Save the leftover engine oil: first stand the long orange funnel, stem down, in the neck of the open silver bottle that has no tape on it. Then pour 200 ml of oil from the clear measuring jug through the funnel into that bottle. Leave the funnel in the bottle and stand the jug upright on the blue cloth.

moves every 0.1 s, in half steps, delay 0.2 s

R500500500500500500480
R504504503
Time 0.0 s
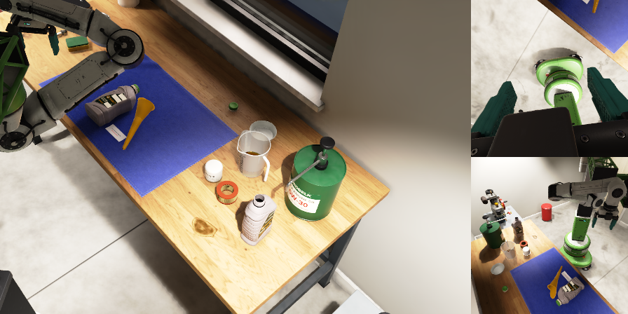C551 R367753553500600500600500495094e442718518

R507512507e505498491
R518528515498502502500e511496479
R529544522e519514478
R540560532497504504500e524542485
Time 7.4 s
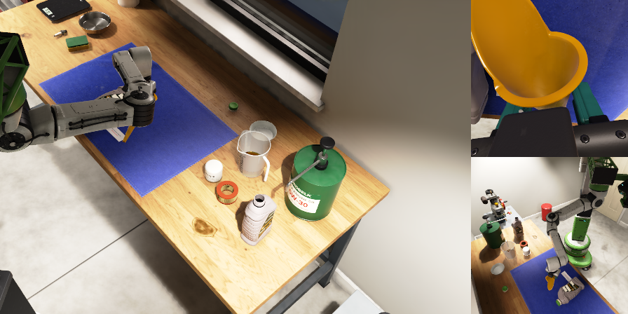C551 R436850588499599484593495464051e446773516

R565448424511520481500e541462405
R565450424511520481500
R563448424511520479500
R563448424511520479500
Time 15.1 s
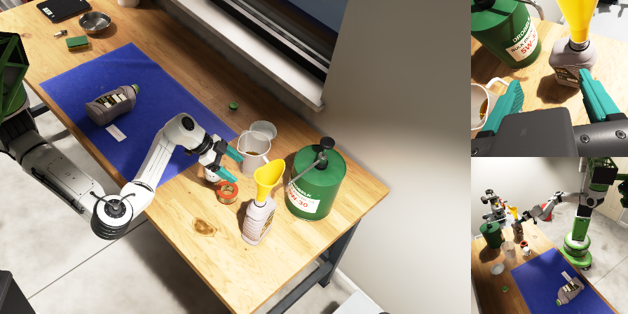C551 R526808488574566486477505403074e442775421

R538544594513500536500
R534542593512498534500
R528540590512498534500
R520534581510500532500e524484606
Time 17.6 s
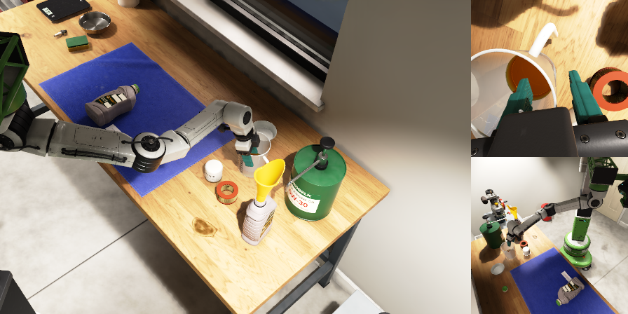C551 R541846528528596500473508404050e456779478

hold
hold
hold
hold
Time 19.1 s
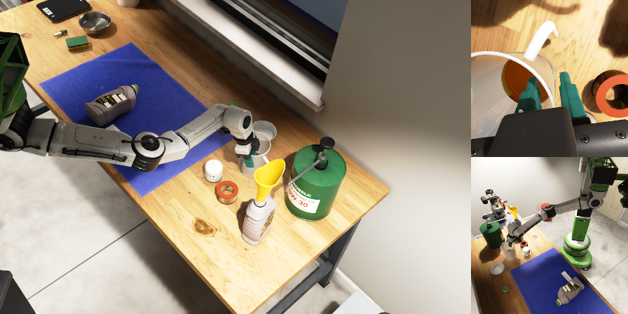C551 R541849528528596500473508404028e456780479

R500498500500500500492
hold
R500498500500500500495
hold
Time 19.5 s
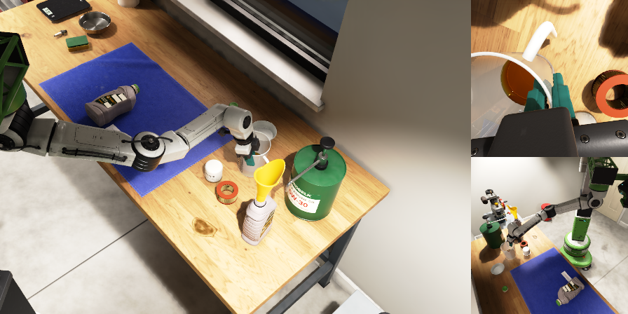C551 R541849528528596500473508404012e456780479

hold
hold
R498500498498498500497
R498500498498498500497
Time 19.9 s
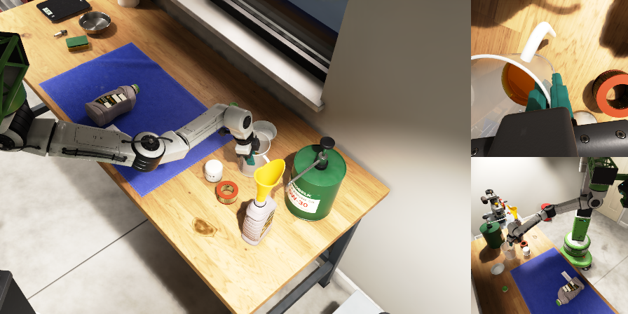C551 R541849528528596500473508404009e456780479

R498502498498500500497
R500502500498500500497
R500500500498500500497
R500498500498500500497
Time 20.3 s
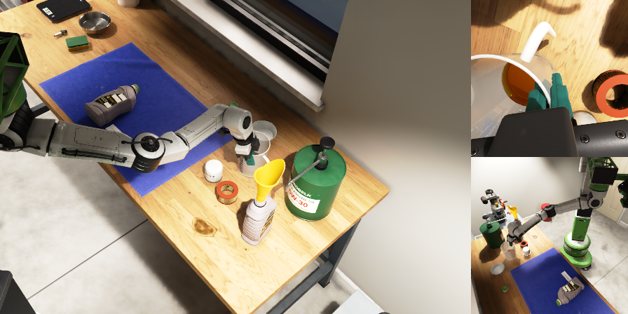C551 R541849528528596501473509404009e456780478

R498490502498500500497
R497478504498500500497
R497460506498500498497
R497444506500498498497
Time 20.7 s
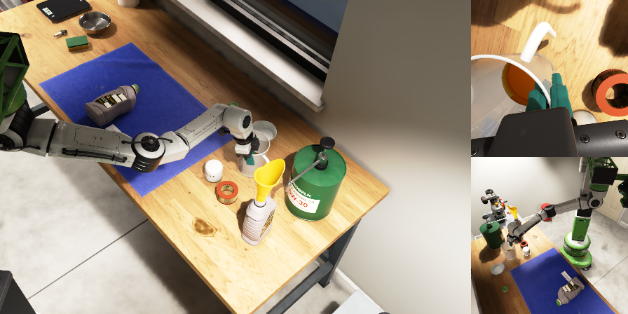C551 R541848529528596500473508404009e456780478

R497428504500498498497e513466478
R500418498498494498497e513460476
R505410493497490496497e512458473
R513408481497484494500e510458467
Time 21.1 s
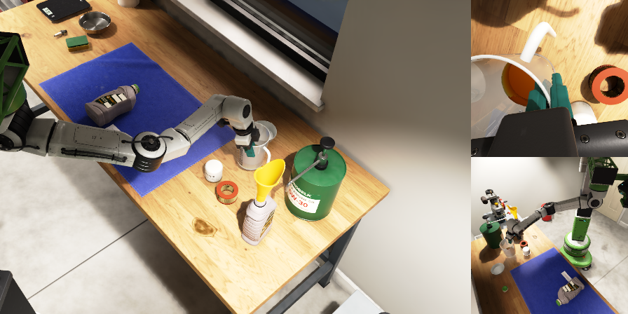C551 R540836529529596499474507404009e457776475

R520404474495478489500e511452461
R525400465494474487500
R527400461492472487500
R530398458490472487500
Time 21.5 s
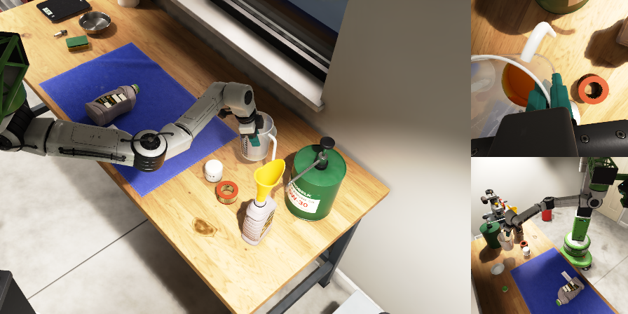C551 R543817525535594499488504401009e459766469

R530398458490470487500e499450462
R530398458492470485500e501444460
R532398458492470485500e499448464
R530400458492472487500e494450467
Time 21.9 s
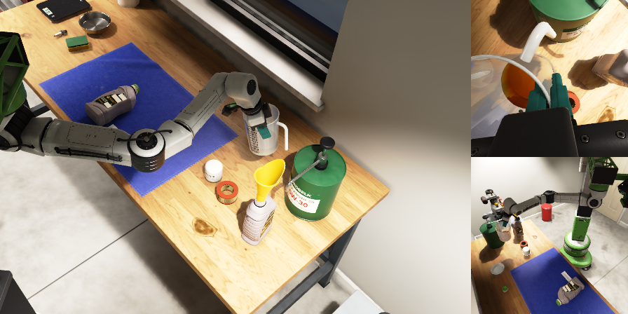C551 R550796517543590501510496401009e460756461

R530398460492472487500e492450471
R530404456492472483500e492456469
R531414452492472481497e491464464
R530424443493472479497e490472456
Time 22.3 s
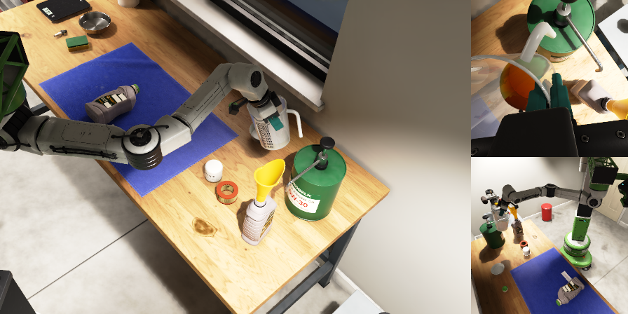C551 R556775508551586505530488405009e459745454

R531432435495474477497e483484445
R532446430497476475497e482498441
R534458426498476471497e480508437
R532462424498476469497e476514434
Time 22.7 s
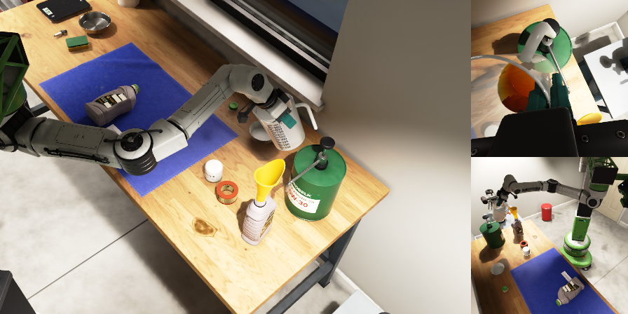C551 R563759493564576513546476415009e456739442

R531464419498478469497e476518438
R531464419498478469497e481516449
R530466423500478472497e483516459
R527472433499480476497e482512467
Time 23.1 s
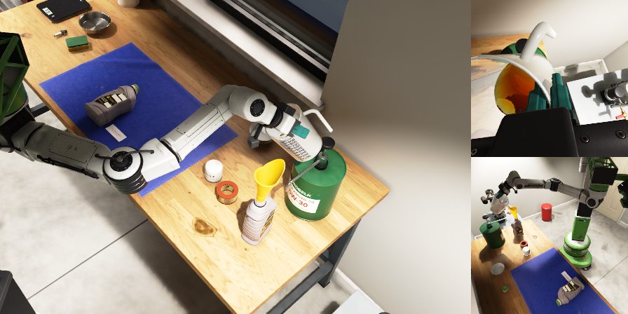C551 R570752477576561524554463424009e451742430

R521472444499484478497
R515478460498488484500
R510488471499492490500
R504492486501496494500
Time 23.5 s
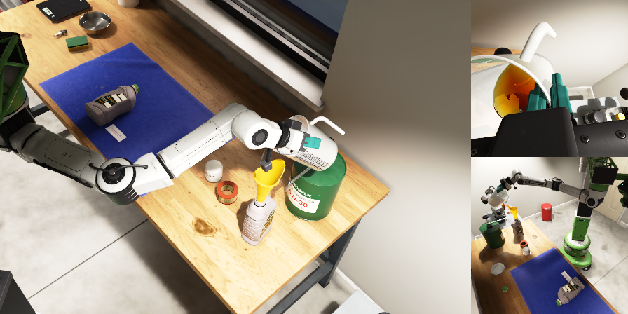C551 R575747466581550532556454431009e449744426

R501494494503498496500
hold
hold
hold
